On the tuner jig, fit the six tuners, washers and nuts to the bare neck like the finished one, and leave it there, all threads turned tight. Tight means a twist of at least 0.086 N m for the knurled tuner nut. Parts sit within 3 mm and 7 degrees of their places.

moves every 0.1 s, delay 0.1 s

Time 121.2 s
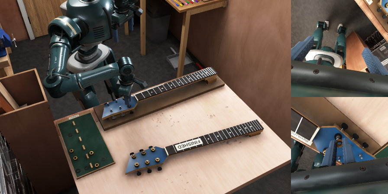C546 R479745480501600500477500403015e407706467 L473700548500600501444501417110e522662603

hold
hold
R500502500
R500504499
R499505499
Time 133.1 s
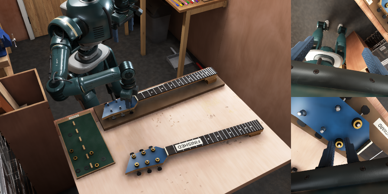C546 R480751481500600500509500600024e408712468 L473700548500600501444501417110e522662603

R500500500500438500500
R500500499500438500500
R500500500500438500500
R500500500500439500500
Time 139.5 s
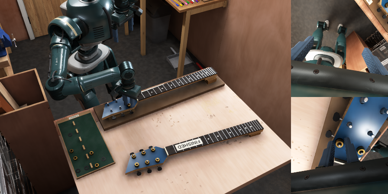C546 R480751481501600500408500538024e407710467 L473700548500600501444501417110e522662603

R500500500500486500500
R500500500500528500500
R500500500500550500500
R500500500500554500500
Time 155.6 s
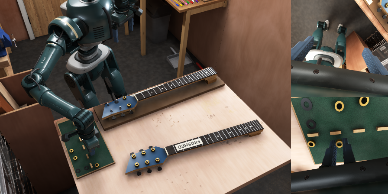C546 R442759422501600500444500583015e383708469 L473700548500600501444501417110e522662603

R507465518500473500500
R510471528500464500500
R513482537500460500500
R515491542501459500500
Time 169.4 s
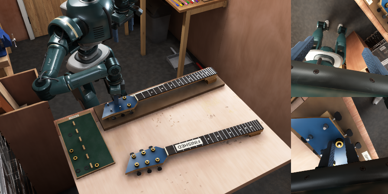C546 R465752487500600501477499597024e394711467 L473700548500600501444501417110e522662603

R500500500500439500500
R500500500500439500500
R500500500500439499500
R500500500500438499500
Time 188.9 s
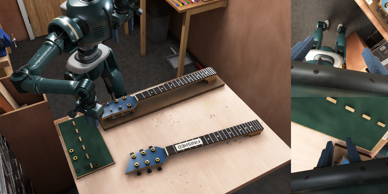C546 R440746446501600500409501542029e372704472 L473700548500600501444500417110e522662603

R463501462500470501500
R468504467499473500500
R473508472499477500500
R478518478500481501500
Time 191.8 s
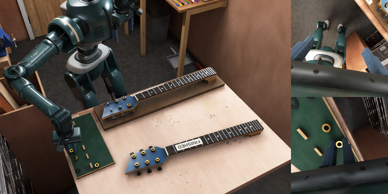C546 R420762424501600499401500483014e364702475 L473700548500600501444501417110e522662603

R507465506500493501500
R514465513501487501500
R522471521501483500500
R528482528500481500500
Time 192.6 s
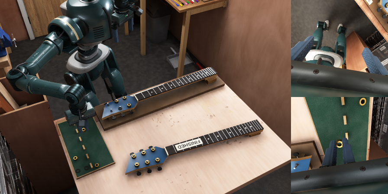C546 R435744441500600500416500446014e369703473 L473700548500600501444501417110e522662603

R540500541500476499500
R539501541501476500500
R539500540501476500500
R536500538501478500500
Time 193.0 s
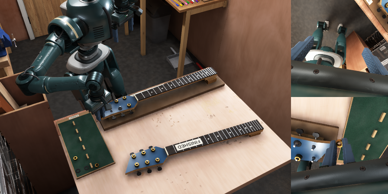C546 R452744458500600500440500420014e380706469 L473700548500600501444501417110e522662603

R532500534500482499500
R525500526500488499500
R519501520500493500500
R514504515
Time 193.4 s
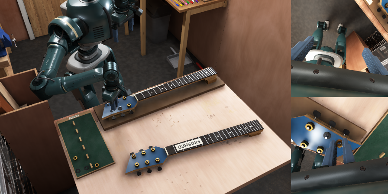C546 R465744472500600500463500407014e393710467 L473700548500600501444501417110e522662603

R510506511
R506505506
hold
hold
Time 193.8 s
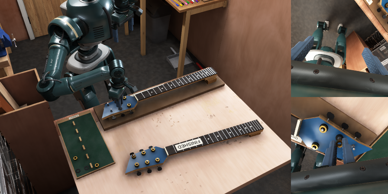C546 R470746477500600500465500406014e399712467 L473700548500600501444501417110e522662603

hold
R499501499
R499503499501500499500
R499505499
R499505500
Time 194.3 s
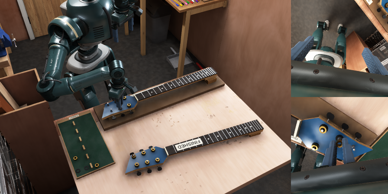C546 R469747476500600500465500406014e398712467 L473700548500600501444501417110e522662603

R500505500
R500504500
R500505500
R500505500
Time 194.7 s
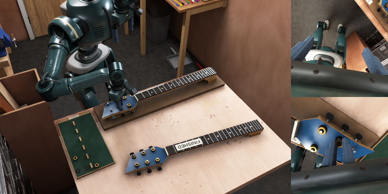C546 R469749476501600501465501406014e397713467 L473700548500600501444501417110e522662603

R500505500
R500505500
hold
R500500500
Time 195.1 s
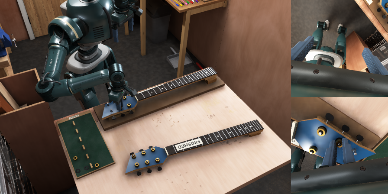C546 R469751476501600501465501406014e397713468 L473700548500600501444501417110e522662603

hold
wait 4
R499500500500523500500
R499500500500547500500
R500500500500558501500
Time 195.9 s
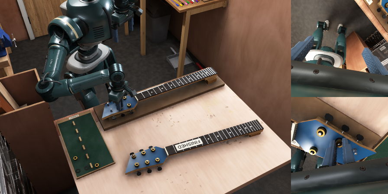C546 R469751476501600500454501411014e397713468 L473700548500600501444501417110e522662603

R500500500501558501500
R500500500501558501500
R499500500500558500500
R499500500500559501500
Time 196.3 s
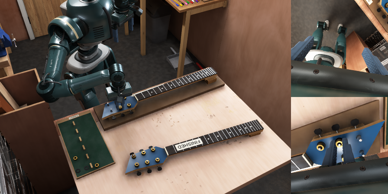C546 R470751476500600501403500474014e397714468 L473700548500600501444501417110e522662603

R499500500500559501500
R499500500500559501500
R499500500500558501500
R499500500501559501500
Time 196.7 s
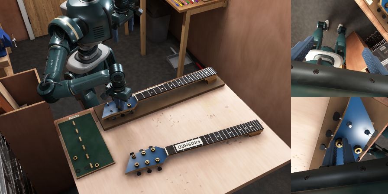C546 R470751476500600501417500555014e398716468 L473700548500600501444501417110e522662603

R499500500501559501500
R499500500500558501500
R499500500500558501500
R499500500500559501500
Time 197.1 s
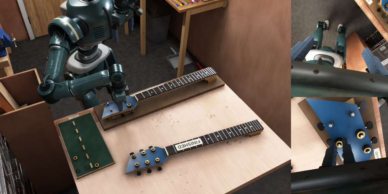C546 R470751476501600501486499599014e398717468 L473700548500600501444501417110e522662603

R499500500500559501500e497492498
R499500500501558501500
R499500500501559501500
R499500500500558501500
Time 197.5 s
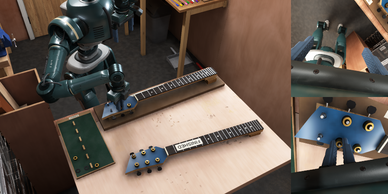C546 R470751476501600501565498576014e397715468 L473700548500600501444501417110e522662603

R500500500500558501500
R500500500500558501500
R500501500501559501500
R499501500500559500500e499499500
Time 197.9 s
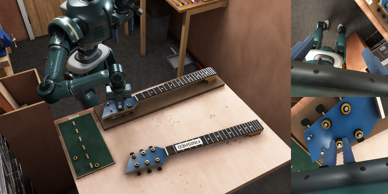C546 R470751476501600501600499502014e398717468 L473700548500600501444501417110e522662603

R499501500500559501500
R500501500501559501500
R500501500501555501500
R500501500500535500500
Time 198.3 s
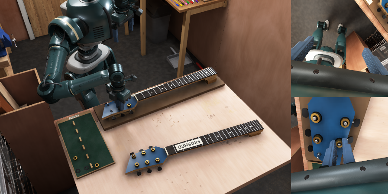C546 R469751476501600501568500426014e398717468 L473700548500600501444501417110e522662603

hold
R500500500500502500500
hold
hold
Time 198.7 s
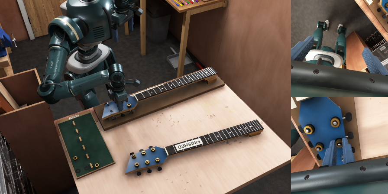C546 R469751476501600500542500409014e398717468 L473700548500600501444501417110e522662603

R500500500500475500510
R500500500500450500500
R500500500500439500500
R500500500499439500500
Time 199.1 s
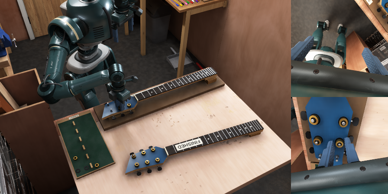C546 R469751476501600501577500437024e398717468 L473700548500600501444501417110e522662603

R500500500499439499500
R500500500500438499500
R500500500500438500500
R500500500499439500500
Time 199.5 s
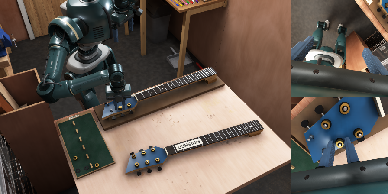C546 R469751476501600501598499520024e397716468 L473700548500600501444501417110e522662603

R500500500499438500500
R500500500500438500500
R500500500500438500500
R500500500500438499500
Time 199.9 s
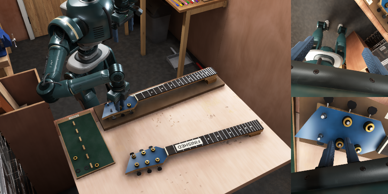C546 R469751476501600500546499589024e397715468 L473700548500600501444501417110e522662603

R500499500500439499500
R500499500499439499500
R500500500499439500500
R500500500499438500500
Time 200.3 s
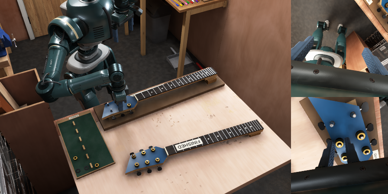C546 R469751476501600500460500592024e397714468 L473700548500600501444501417110e522662603

R500500500500438500500
R500500500500438500500
R500500500500439500500
R500500500500439500500
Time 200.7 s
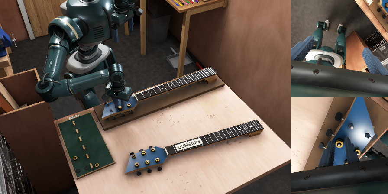C546 R469751476501600501404501527024e397713468 L473700548500600501444501417110e522662603

R500500499499438500500
R500500500499438499500
R500500500500438500500
R500500500500438500500
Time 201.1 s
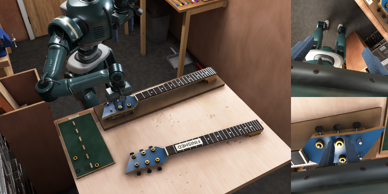C546 R469751476501600500419501442024e397713468 L473700548500600501444501417110e522662603

R500500500500438500500
R500499500499447500485
R500499500500488500500e498495499
R500500500500533500500
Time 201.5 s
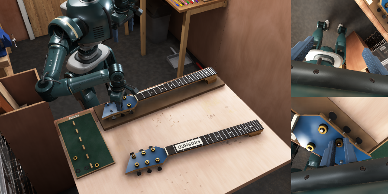C546 R469751476501600500483500401016e397712467 L473700548500600501444501417110e522662603

R500501500500557500500
R500501500500561500500
R500501500501562500494
R500501499501563500504
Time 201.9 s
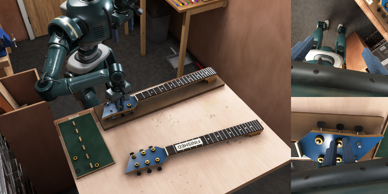C546 R469751477501600500418501442014e396712467 L473700548500600501444501417110e522662603

R500501499501561500500
R500501499500561501500
R500501500500562501500
R499501500500562500500
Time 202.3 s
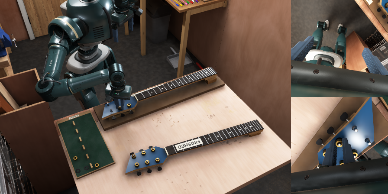C546 R470751477501600500404501528014e397713468 L473700548500600501444501417110e522662603

R499501500501562500500
R499501500501561500500
R499501500501561501500
R499501500500562501500
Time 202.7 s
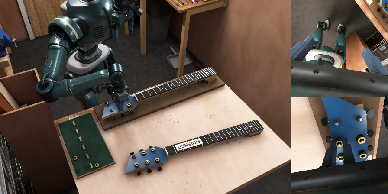C546 R470751476502600500461500592014e397714468 L473700548500600501444501417110e522662603

R499501500501563501500
R499501500501562500500e499499500
R499501500501562500500
R499501500500562501500
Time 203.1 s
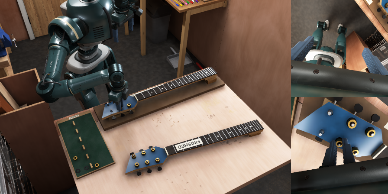C546 R470751476502600500547499588014e397715468 L473700548500600501444501417110e522662603

R499501500501562501500
R499501500501561501500
R499501500501562501500
R499501501501562501500
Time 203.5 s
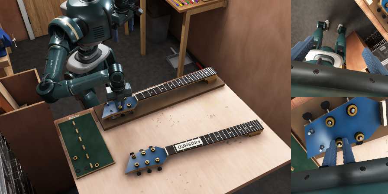C546 R470751476501600500598499518014e397716468 L473700548500600501444501417110e522662603

R500501501500561501500
R500501501500562501500
R500501500501562500500
R500501500501558500500
